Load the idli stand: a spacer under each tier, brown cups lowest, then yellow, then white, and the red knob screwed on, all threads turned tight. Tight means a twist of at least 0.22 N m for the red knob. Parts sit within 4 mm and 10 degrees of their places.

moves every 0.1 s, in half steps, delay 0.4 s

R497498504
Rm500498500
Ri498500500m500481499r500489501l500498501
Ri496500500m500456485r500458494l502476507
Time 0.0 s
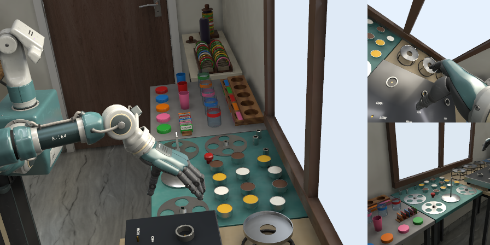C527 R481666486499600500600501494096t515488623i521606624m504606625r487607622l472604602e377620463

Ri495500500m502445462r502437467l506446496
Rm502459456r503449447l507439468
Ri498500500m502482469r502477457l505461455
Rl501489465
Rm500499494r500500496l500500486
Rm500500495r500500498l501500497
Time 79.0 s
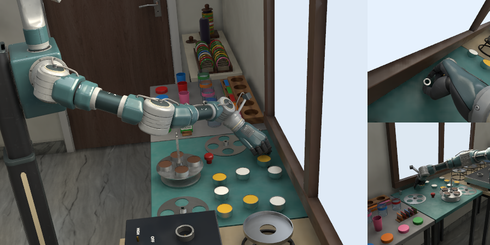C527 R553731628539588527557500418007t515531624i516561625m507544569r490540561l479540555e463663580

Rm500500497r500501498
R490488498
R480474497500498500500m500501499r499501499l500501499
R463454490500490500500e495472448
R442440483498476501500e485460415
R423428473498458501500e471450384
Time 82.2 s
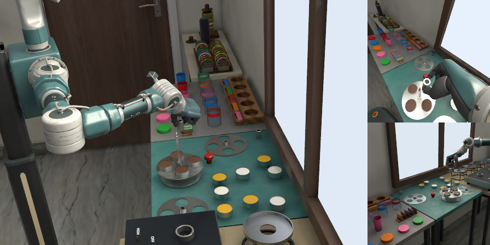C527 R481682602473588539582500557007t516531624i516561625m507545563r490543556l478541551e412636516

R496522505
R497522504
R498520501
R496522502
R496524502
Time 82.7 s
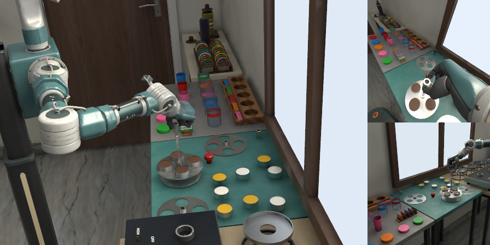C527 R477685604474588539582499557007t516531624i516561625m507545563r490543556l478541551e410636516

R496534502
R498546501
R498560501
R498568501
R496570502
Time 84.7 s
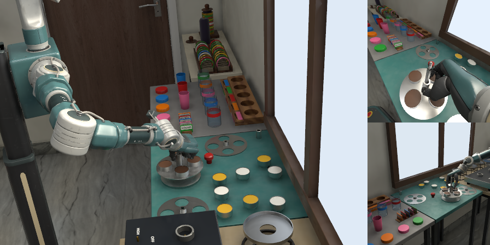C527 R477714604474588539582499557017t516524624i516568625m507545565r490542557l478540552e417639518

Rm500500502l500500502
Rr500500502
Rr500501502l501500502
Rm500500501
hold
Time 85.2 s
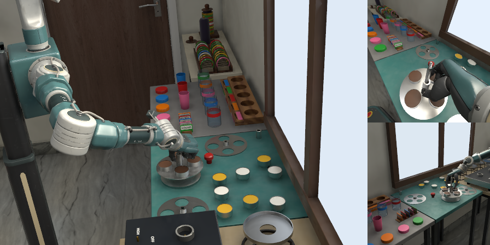C527 R477714604474588539582499557020t515523624i515572625m506544572r490539564l478539557e417639518

R498492496
R504480486498500501500m500500501
R511470465496490502500
R515470438496474500500
R515480417496458497500
R512496410495446496500
R511508413496438493500
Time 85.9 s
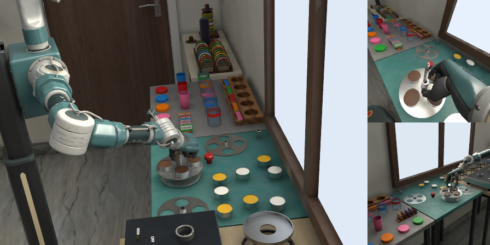C527 R478712603474588538582500557020t515523624i515572625m506544574r490540566l479539559e417638518

R506516418495436491500
R503524419495436491500
R501530420495438491500
R499534421496440493500
R498536424496446493500
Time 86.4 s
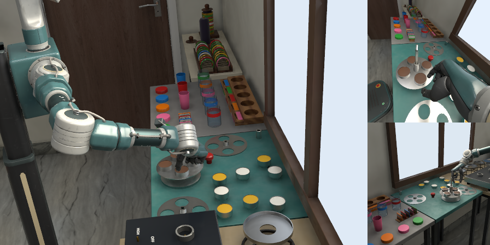C527 R481710581464591522553500585020t515523624i515572625m506544574r490540566l479539559e417638518

R498534436499456494500
R496530454500470496500
R496522475499482498500
R494512489
R496504497497496499500
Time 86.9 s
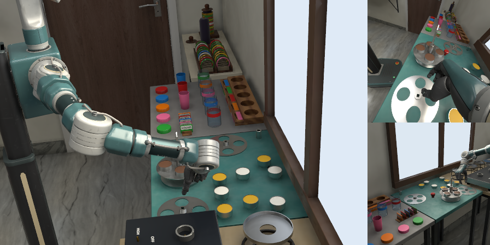C527 R482718561464593502506500600020t515523624i515572625m506544574r490540566l479539559e427642523

hold
hold
hold
hold
hold
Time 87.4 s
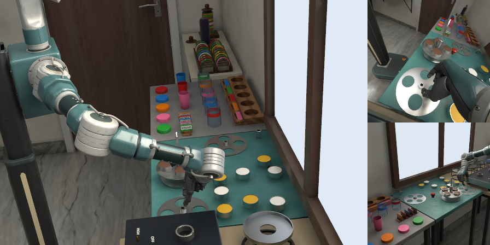C527 R481723555466594498494500600020t515523624i515572625m506544574r490540566l479539559e430645525

R492514502502502499500
R488530504
R486540503
R488538504e511508508
R490530503e511504508
R493520504t500502500i500497500
R494510501t500505500i500495500
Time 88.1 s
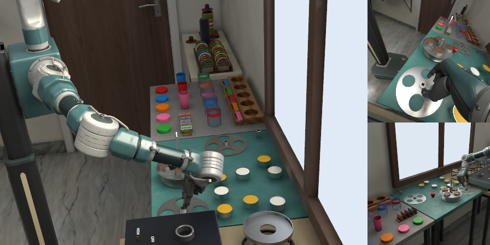C527 R480726556466594498495500600020t515523624i515572625m506544574r490540566l479539559e430645525

Ri500495500
R498500501t500504500i500495500
Rt500504500i500495500
Rt500504500i500494500
Rt500499500i501494500
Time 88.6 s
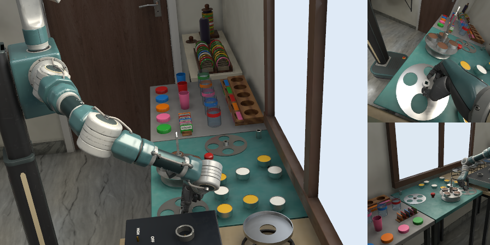C527 R479733556466594498495500600015t515526624i515569626m506544574r490540566l479539559e431646526

R496498502t500501500i500498500
Rt500507498i501493497m500500499r500500499l500500499
Rt501515496i502488496m500500497r500500497l500500498
Rt502519494i503484494l501500497
Rm500500497r500500497
R496488502i502484494m500500497r500500497l501501497
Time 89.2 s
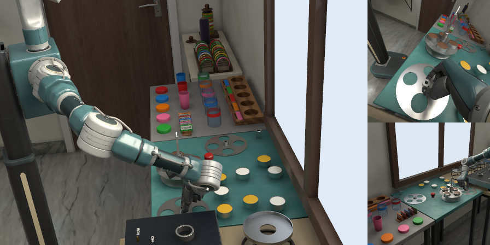C527 R479733556466594498495500600010t515528625i516562626m506544574r490540566l479539559e431647526

R494472501m500500497r500500497
R490448503m500500497r500500497l500500498
R487428505m500500497r500500497l500500498
R485408510
R484394517m500500497r500501498l500501498
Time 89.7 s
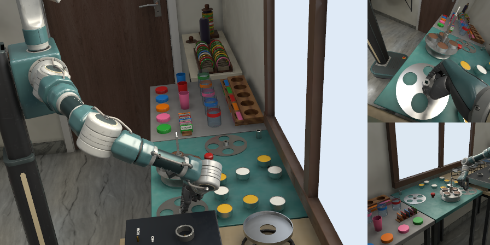C527 R479732556466594498495500600007t515530624i516561625m506544570r490540561l479540555e431646526

R483386524500498500500
R484386533m500500497
R486392546r499501499l500501499
R487398561501498502500
R490408575501496502500
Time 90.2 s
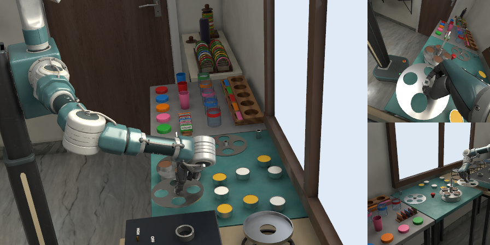C527 R476711558466594498495500600007t515530624i515561625m506544566r490540558l479540552e423641521

R492422588m500501499r500502499
R496440599500498500500
R498456607500498500500
R501474614500498500500e556500529
R502490616500498500500e560500536
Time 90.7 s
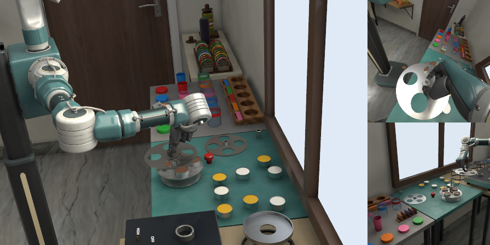C527 R473686572466594497492500600007t515530624i515561625m507544563r490541557l478542551e420638519

R504504611e556502538
R502516598e552506538
R503520575
R501520549
R499514528
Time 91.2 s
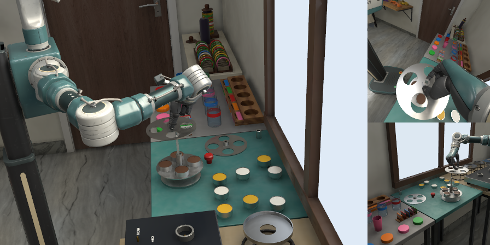C527 R474679599466594496490501600008t515530624i515561625m507545562r490543556l478542551e432638526

R498508513
R497502506500498500500
hold
hold
R498498501
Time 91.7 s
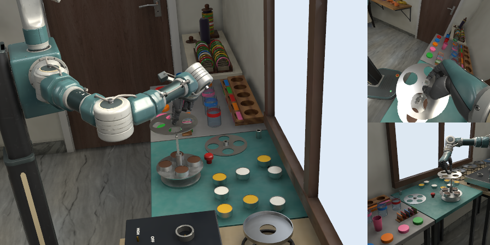C527 R475684613466594496490500600008t515530624i515561625m507545562r490543556l478542551e441639533

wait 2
R499498498
R499500494502500499500
R500500491
R499500489
R500500491501500502500
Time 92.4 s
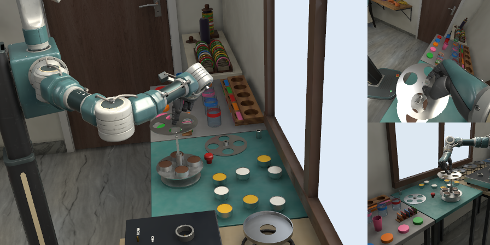C527 R475684614466594496490500599008t515530624i515561625m507545562r490543556l478542551e441639534

R502502490
R502502490
R499502489
R499502489
R499502489
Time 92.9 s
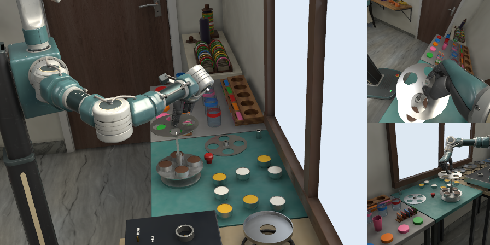C527 R476684611466594497490499599008t515530624i515561625m507545562r490543556l478542551e440640533

R502500490
R502500490
R502502490
R500504491
R498504492
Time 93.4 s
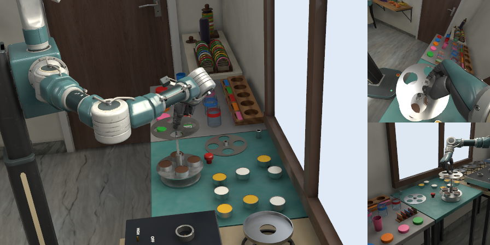C527 R476685608465594497490499599008t515530624i515561625m507545562r490543556l478542551e439640532

R497506495
R498508496
R498510501
R498512501
R496512502
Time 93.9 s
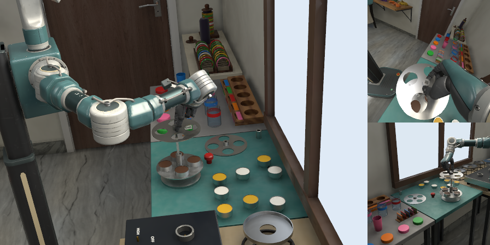C527 R477686606465594497490499599008t515530624i515561625m507545562r490543556l478542551e438640531

R496510502
R496508502
R498510501
R498510501
R498510501
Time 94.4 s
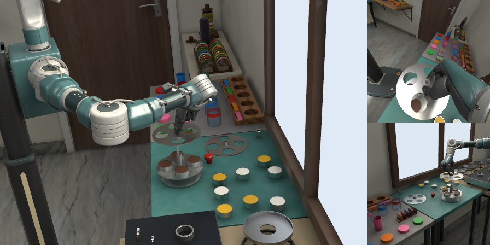C527 R477689605465594497490499599008t515530624i515561625m507545562r490543556l478542551e438641531

R496510502
R496510502
R496510502
R498508501
hold
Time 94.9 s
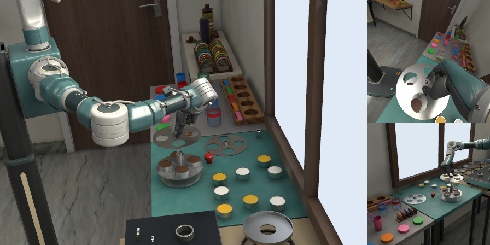C527 R477692605465594497490499599008t515530624i515561625m507545562r490543556l478542551e438641531

hold
hold
R498516501
R498536501498502501500
R498554501
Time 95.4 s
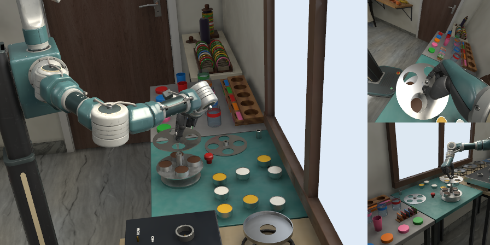C527 R477695605465594497490499599008t515530624i515561625m507545562r490543556l478542551e438642531

R498558501
R496548502e505506504
R496532502t501513496i502488496
R498514501t501504499i501496499
Rt500499500i500501500
